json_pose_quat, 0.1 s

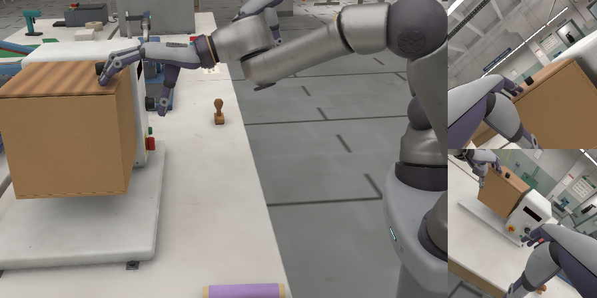R 483 -138 1167, 0 0 -100, 98 22 0, 106, tips 16 -12 136, 28 115 137, 5 116 138, -18 116 134. L 691 203 1156, 58 14 -80, -78 -18 -60, 106, tips 17 12 136, 29 -118 136, 5 -119 137, -18 -116 134. Camera 370 1066 1451, 15 -89 -42, -99 -15 -3
{"right": {"position": [0.483, -0.138, 1.167], "rotation": [0.000, -0.626, -0.780, -0.001], "gripper": 0.106, "thumb": [0.016, -0.012, 0.136], "index": [0.028, 0.115, 0.137], "middle": [0.005, 0.116, 0.138], "ring": [-0.018, 0.116, 0.134]}, "left": {"position": [0.691, 0.203, 1.156], "rotation": [0.247, -0.743, 0.590, -0.195], "gripper": 0.106, "thumb": [0.017, 0.012, 0.136], "index": [0.029, -0.118, 0.136], "middle": [0.005, -0.119, 0.137], "ring": [-0.018, -0.116, 0.134]}}

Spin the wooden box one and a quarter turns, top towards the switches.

{"right": {"position": [0.482, -0.138, 1.167]}, "left": {"position": [0.653, 0.195, 1.100], "rotation": [0.230, -0.749, 0.595, -0.181], "index": [0.028, -0.115, 0.137], "middle": [0.006, -0.116, 0.138]}}
